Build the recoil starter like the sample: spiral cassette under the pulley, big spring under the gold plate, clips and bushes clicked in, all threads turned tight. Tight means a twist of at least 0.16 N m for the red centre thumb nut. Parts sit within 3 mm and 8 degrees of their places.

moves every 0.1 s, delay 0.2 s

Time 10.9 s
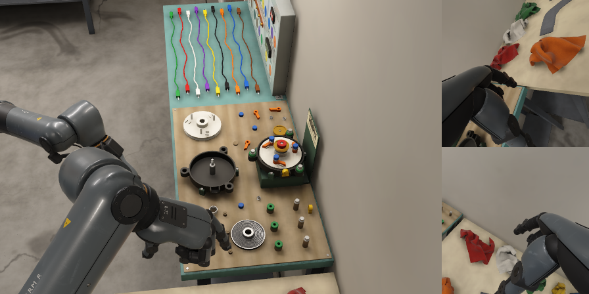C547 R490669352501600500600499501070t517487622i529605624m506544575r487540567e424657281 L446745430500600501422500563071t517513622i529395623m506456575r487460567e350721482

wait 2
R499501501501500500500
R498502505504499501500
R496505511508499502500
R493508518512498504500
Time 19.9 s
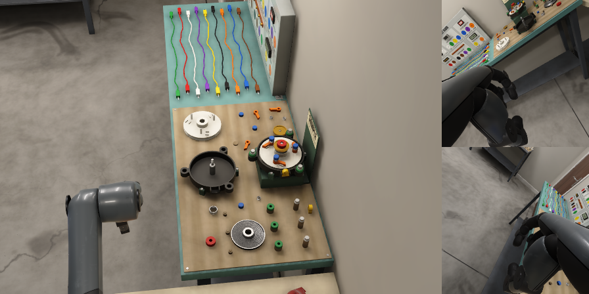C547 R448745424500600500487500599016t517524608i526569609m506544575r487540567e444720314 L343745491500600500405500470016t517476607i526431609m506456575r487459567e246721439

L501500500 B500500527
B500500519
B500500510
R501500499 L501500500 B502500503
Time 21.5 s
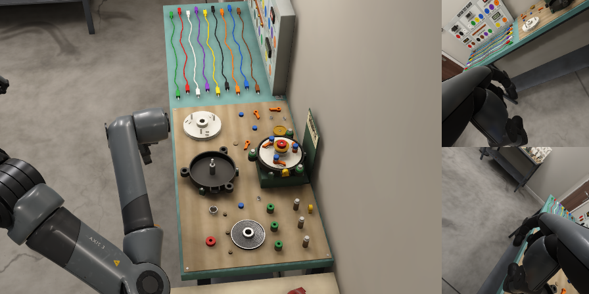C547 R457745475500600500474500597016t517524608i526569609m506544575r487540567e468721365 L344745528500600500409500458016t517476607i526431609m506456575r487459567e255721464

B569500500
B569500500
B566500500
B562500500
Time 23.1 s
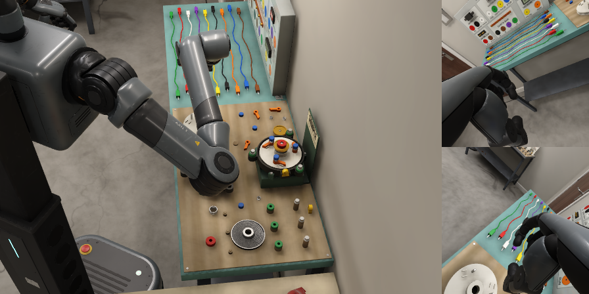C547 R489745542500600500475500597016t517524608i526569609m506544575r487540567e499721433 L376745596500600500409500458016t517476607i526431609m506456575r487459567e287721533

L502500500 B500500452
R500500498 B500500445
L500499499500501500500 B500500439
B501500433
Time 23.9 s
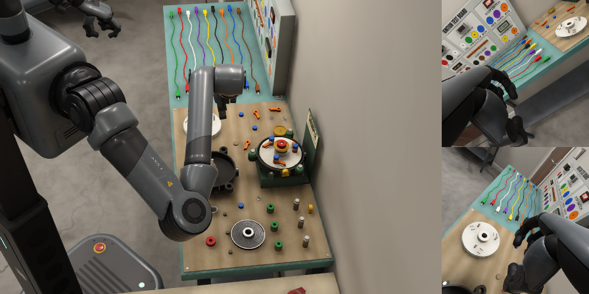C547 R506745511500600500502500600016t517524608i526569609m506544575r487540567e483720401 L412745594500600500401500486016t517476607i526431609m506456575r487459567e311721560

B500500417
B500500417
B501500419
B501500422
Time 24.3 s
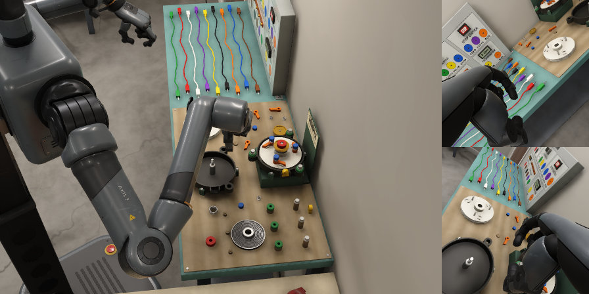C547 R513745478500600500530500595016t517524608i526569609m506544575r487540567e464721379 L445745583500600500401500513016t517476607i526431609m506456575r487459567e336721576

B500500426
B500500430
B500500436
B500500444
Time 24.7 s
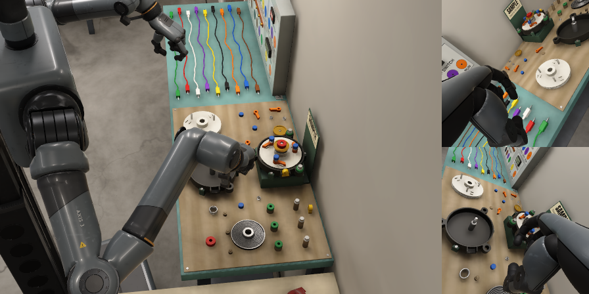C547 R512745449500600500551500586016t517524608i526569609m506544575r487540567e441721364 L470745566500600500406500535016t517476607i526431609m506456575r487459567e362721585

L500500501 B500500452
B500500460
R500500501 B500500469
L499500501 B500500478
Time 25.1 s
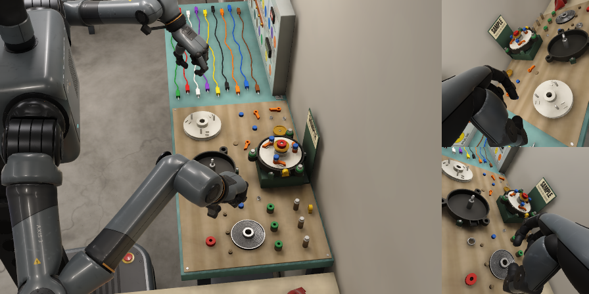C547 R506745427500600501565500576016t517524608i526569609m506544575r487540567e422721357 L485745551500600500414500551016t517476607i526431609m506456575r487459567e382721588

B501500488
R500500502500499500500 L499500501
L500501501500499500500
hold
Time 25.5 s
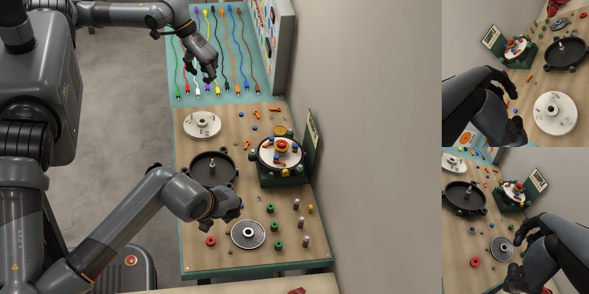C547 R502745419500600501571500571016t517524608i526569609m506544575r487540567e413721354 L491745543500600500418500557016t517476607i526431609m506456575r487459567e391721588

hold
hold
hold
hold
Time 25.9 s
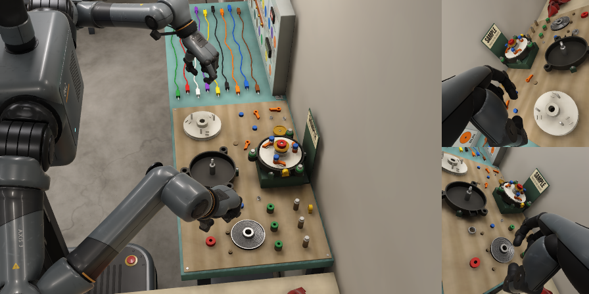C547 R503745420500600501570500572016t517524608i526569609m506544575r487540567e414721354 L491745544500600500417500556016t517476607i526431609m506456575r487459567e390721588

R503504503500496500500t500497500i500503500
R507508505500492500500
R512512508500488500500
R516516510500484500500
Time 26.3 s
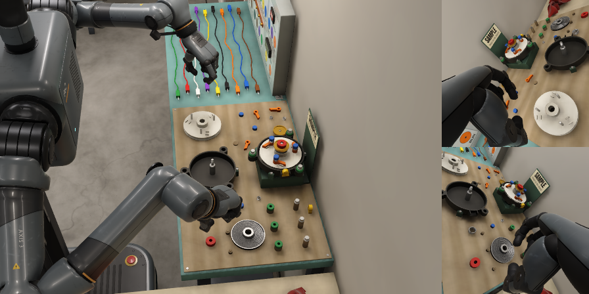C547 R503746420500600501568500573017t517523608i526569609m506544575r487540567e415721355 L491745544500600500417500556016t517476607i526431609m506456575r487459567e390721588

R518518512500482499500
R518519513501481499500
R517520513501481500500
R517521513500480500500
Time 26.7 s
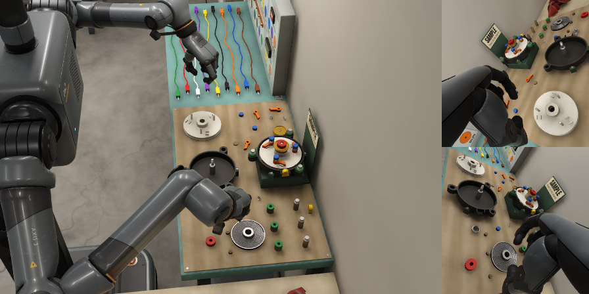C547 R510752424500600500551500586020t517521608i526572609m506544575r487540567e424721356 L491745544500600500417500556016t517476607i526431609m506456575r487459567e390721588

R518522512500480499500
R518524512500481499500
R517527512501482499500
R515529511500483500500
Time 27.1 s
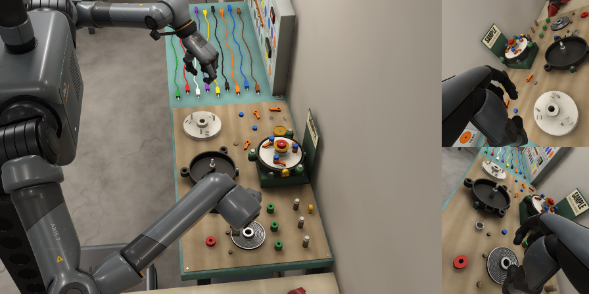C547 R517762429500600500523500597020t517521608i526572609m506544575r487540567e437723362 L491745544500600500417500556016t517476607i526431609m506456575r487459567e390721588

R510527508500488500500
R505521504500494499500
R502512501
hold
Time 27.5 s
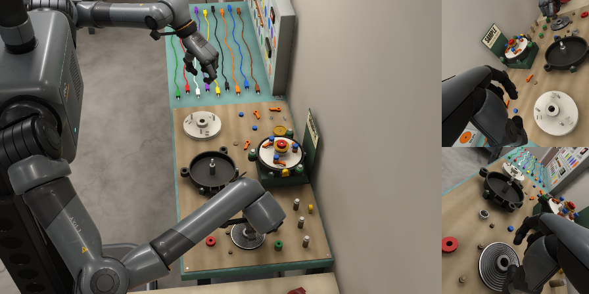C547 R524774434500600500500500600020t517521608i526572609m506544575r487540567e448726370 L491745544500600500417500556016t517476607i526431609m506456575r487459567e390721588

R499500500500500500500
hold
R500501500
R500504500
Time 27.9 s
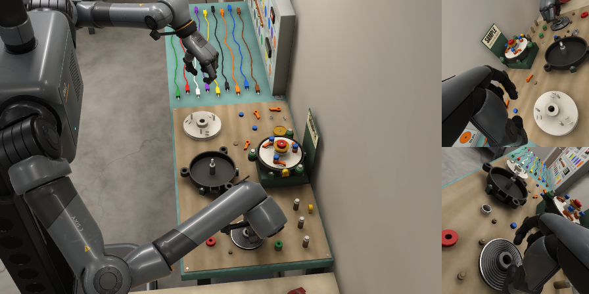C547 R524777434501600500498500600020t517521608i526572609m506544575r487540567e448727372 L490745544500600500417500556016t517476607i526431609m506456575r487459567e390721588

R500508499
R500513499
R500515500
R500514500
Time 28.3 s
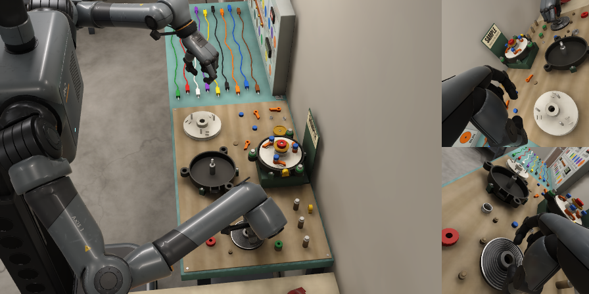C547 R524778434500600500498500600020t517521608i526572609m506544575r487540567e448727372 L491745544500600500417500556016t517476607i526431609m506456575r487459567e390721588

R500512500
R500508500
Ri500501501
hold
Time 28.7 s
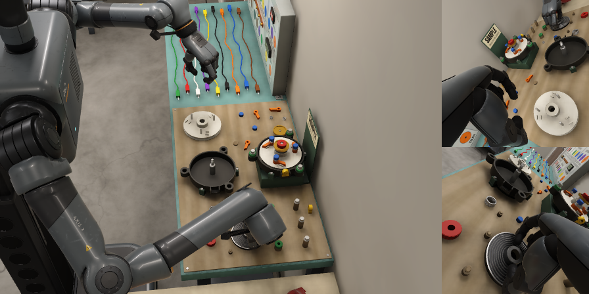C547 R524783434501600500498500600020t518521607i526571608m506544575r487540567e448728373 L490745544500600500417500556016t517476607i526431609m506456575r487459567e390721588

Ri500501502
Rt499499502
R499503498
R499501497t500502502i500499502
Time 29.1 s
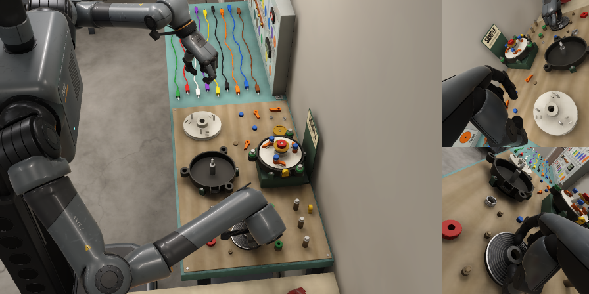C547 R524783434501600500498500600020t518521607i526571608m506544575r487540567e448728373 L490745544500600500417500556016t517476607i526431609m506456575r487459567e390721588

R499501497t500504501i500496501
R499501498t500504500i500495500
Rt500504500i500495500
Ri499495500
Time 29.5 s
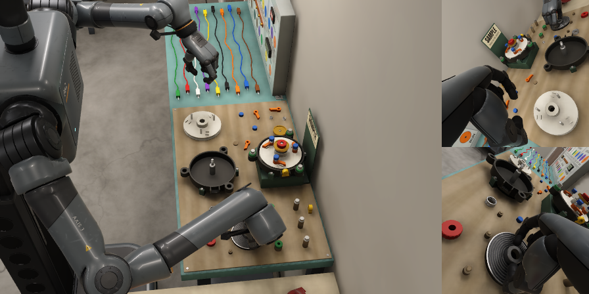C547 R524783434501600500498500600018t517523608i526570609m506544575r487540567e447728373 L491745544500600500417500556016t517476607i526431609m506456575r487459567e390721588

Rt500502500i500500499
Rt501508497i499490496m500500499r500500499
Rt502519492i498481489m500500497r500500497
Rt504526487i498474483
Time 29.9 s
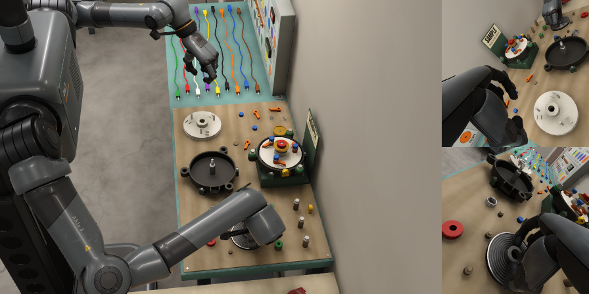C547 R524783433501600500498500600013t517526608i526567609m506544575r487540567e447728373 L490745544500600500417500556016t517476607i526431609m506456575r487459567e390721588

Rm500500497r500500497
Rt505528486i498473482m500500497r500500497
Rm500500497r500500497
Rm500500497r500500497
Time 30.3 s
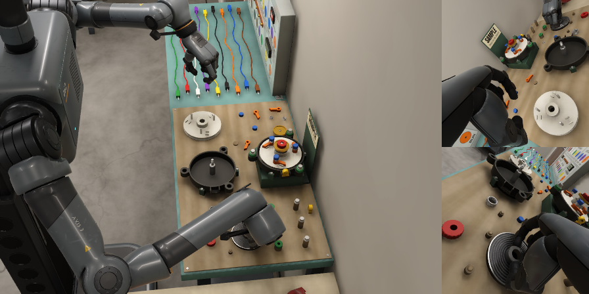C547 R524783433501600500498500600011t516527607i526566609m506544572r487540564e447728373 L491745544500600500417500556016t517476607i526431609m506456575r487459567e390721588

R500500500
R500494500m500500497r500501497
R500487501500501499500t508525486i498474482m500500497
R496479509500505499500t507522489i498477486m500500497r500501497
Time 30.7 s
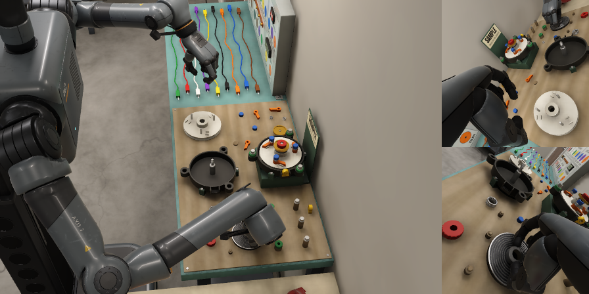C547 R524783433500600500498500600010t514528608i526565609m506544568r487540560e447728373 L491745544500600500417500556016t517476607i526431609m506456575r487459567e390721588

R490475520500509500500t507518491i499481489m500500497
R484476531500514500500t506515493i499483491m500500497r500501498
R482478537500517500500t505518491i498480488m500501498
R480482540500518501500t504521489i498478486r500501499
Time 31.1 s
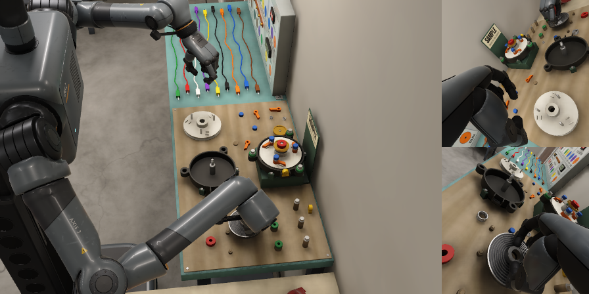C547 R521774439501600500508500600011t516527608i526565610m506544564r487542557e446728371 L491745544500600500417500556016t517476607i526431609m506456575r487459567e390721588

R481483541500519500500t504524487i498476484m500501500r500501500
R480486541500519500500t505527486i498474482e493517515
R480487541501519500500t506528484i498473480e494520521
R480488541501519500500
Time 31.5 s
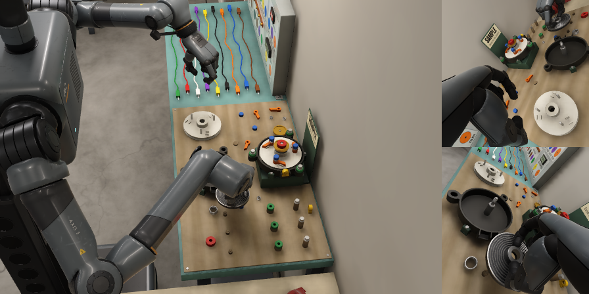C547 R513766456501600499534500594011t517527608i526565610m506545563r486543556e442731372 L491745544500600500417500556016t517476607i526431609m506456575r487459567e390721588

R481490539500518500500
R482492537500517500500
R484495533500515500500
R489501523500511500500
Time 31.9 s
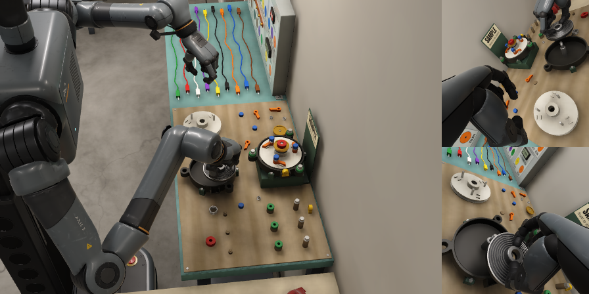C547 R504762474501600500558500581011t516527608i526565610m506545563r486543556e440740382 L491745544500600500417500556016t517476607i526431609m506456575r487459567e390721588

R494506513500506500500
R497505506500503500500
hold
hold
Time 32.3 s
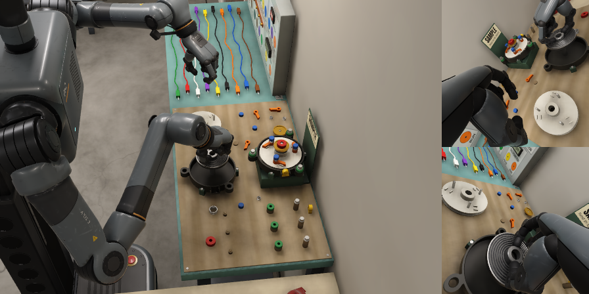C547 R500763483501600500569500572011t516527608i526565610m506545563r486543556e440744391 L491745544500600500417500556016t517476607i526431609m506456575r487459567e390721588

hold
R501502499
R501505498
R500507499
R500508500
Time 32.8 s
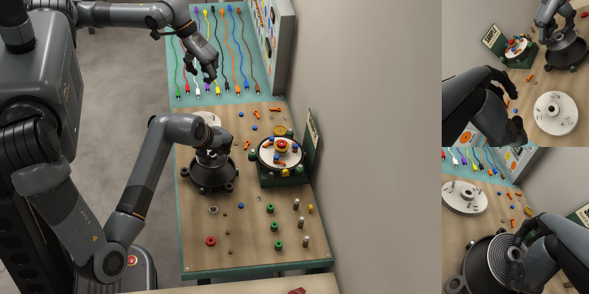C547 R500763483501600500570500572011t516527608i526565610m506545563r486543556e440744392 L491745544500600500417500556016t517476607i526431609m506456575r487459567e390721588

R500507500
R500507500
R500508500
R500509499
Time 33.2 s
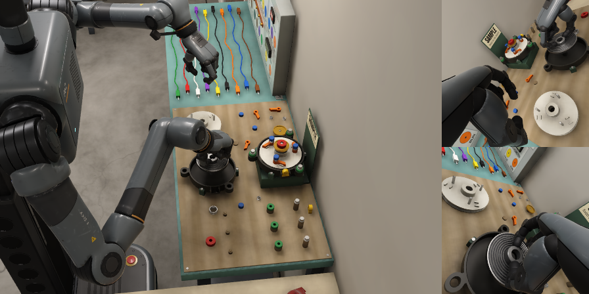C547 R500767482501600500569500572011t516527608i526565610m506545563r486543556e438745391 L491745544500600500417500556016t517476607i526431609m506456575r487459567e390721588

R500508500
R500506500
R499503500
hold
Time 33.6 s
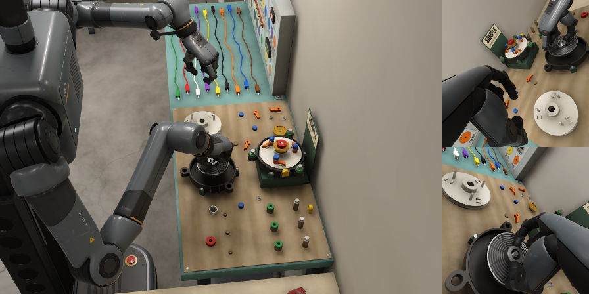C547 R500770482501600500569500572011t516527608i526565610m506545563r486543556e437745391 L491745544500600500417500556016t517476607i526431609m506456575r487459567e390721588

R500500500
hold
R500501500
R500505500
R500510500
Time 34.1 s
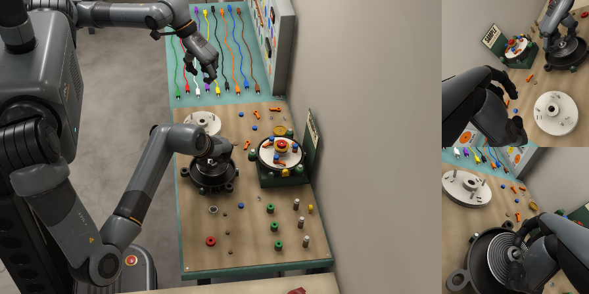C547 R500771482501600500569500572011t516527608i526565610m506545563r486543556e437745391 L491745544500600500417500556016t517476607i526431609m506456575r487459567e390721588

R500513500
R500513500
R500513500
R500511500
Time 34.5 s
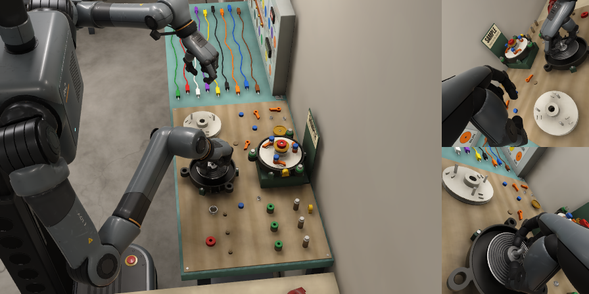C547 R500775482501600500569500572011t516527608i526565610m506545563r486543556e436746391 L491745544500600500417500556016t517476607i526431609m506456575r487459567e390721588

R500507500
hold
hold
Rt503515494i499484492
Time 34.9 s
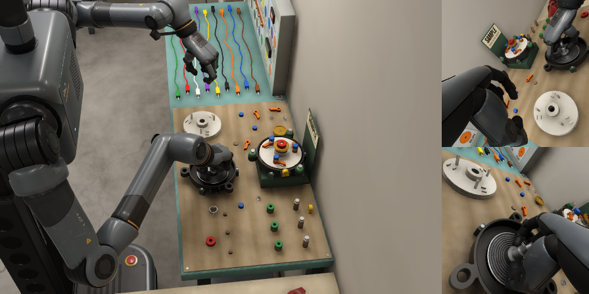C547 R500780482501600500569500572011t516527608i526565610m506545563r486543556e434746391 L491745544500600500417500556016t517476607i526431609m506456575r487459567e390721588

Rt500499500i500499500
Ri500501500
Rt500498500i500502500
Rt500498500i500503500
Rt500497500
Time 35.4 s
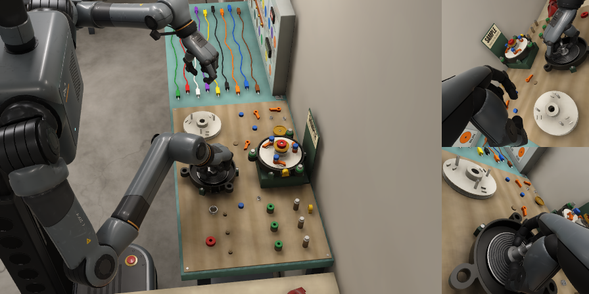C547 R500780482501600500569499572014t516526608i526567610m506545563r486543556e434746391 L491745544500600500417500556016t517476607i526431609m506456575r487459567e390721588

Ri500502500
Ri500502500
R500497500 L500505498500502500500t500506500i501494500
R500490500t501499500 L501513494500505500500i501493500
R500479497500501500500t501500500m500499503r500499503 L502523489500509500500
R500468493500502500500t501501500m500498507r500498506 L502531484500514500500
R501461485500504500500i500499500m500498508r500498507 L502537480500517500500
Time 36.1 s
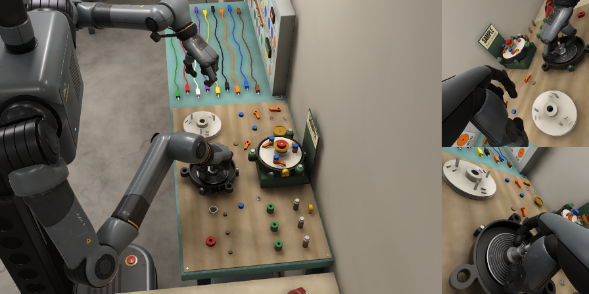C547 R500778482501600500569500572018t516523608i526570609m506545563r486543556e435746391 L491748543500600500419500559022t517481607i526427609m506456575r487459567e391721588

R501460475500506500500m500499507r500498506 L502542480500517499500
R501463466500509500500m500501505r500499505 L502539484500514499500
R500469460500511500500 L501530490500508499500
R500475456500512501500m500501502 L500518495500504500500
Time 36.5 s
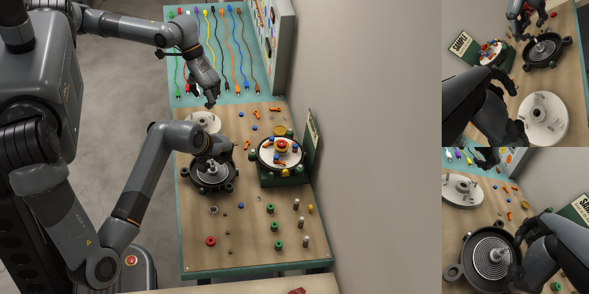C547 R501763476501600500574499568015t517524608i526569609m506543571r487541563e436744388 L492763536500600500435500576025t517482607i527424609m506456575r487459567e395724586

R501479453499513500500
R501484452499514500500m500500501 L500501500
R501488451500514500500
R501491450500514500500e471501493
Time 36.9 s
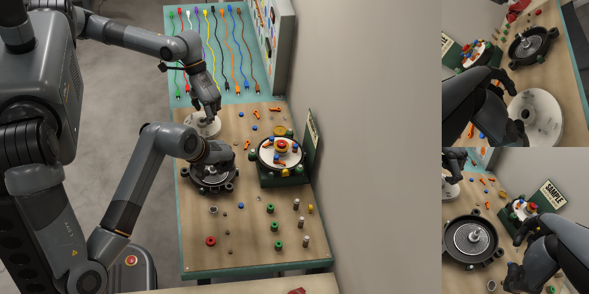C547 R501751458501600501584499554016t517524608i526569609m506544574r487540566e430742380 L492772533500600500441500581025t517482607i527424609m506456575r487459567e397726585

R502493450499514500500e464521526
R501498449499514500500e463529546
R500504449499514501500e468519534
R501510452499514501500e475505512
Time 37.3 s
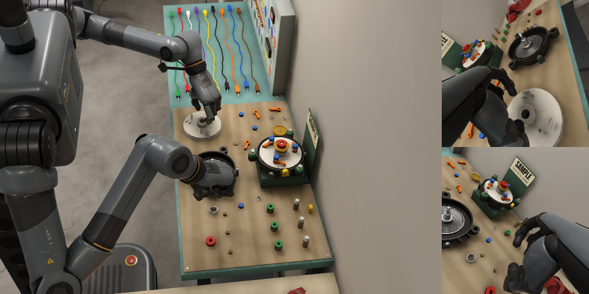C547 R501746436502600501594498535016t517524608i526569609m506544575r487540566e417744379 L492772533500600500441500581025t517482607i527424609m506456575r487459567e397726585

R502516456499512500500e476499501
R501520466499509500500
R500520481499506500500
R500514493
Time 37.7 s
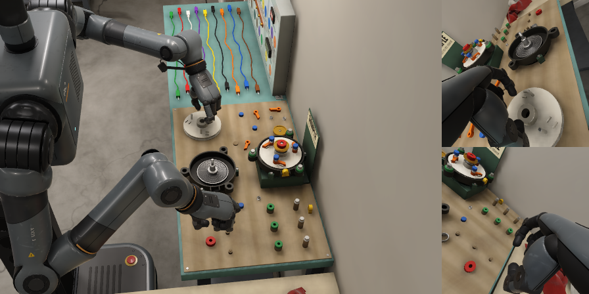C547 R502750416501600501599499516016t517524608i526569609m506544575r487540566e405749388 L492772533500600500441500581025t517482607i527424609m506456575r487459567e397726585

R500507499
L500500500
hold
hold
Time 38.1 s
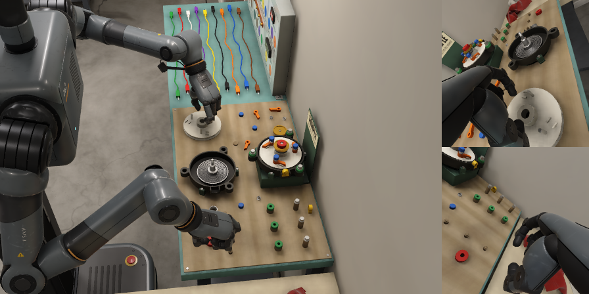C547 R502756411501600500599499511016t517524608i526569609m506544575r487540566e400748388 L492772533500600500441500581025t517482607i527424609m506456575r487459567e397726585

L500503500
R500499500 L500508500
L500512500
L500515500
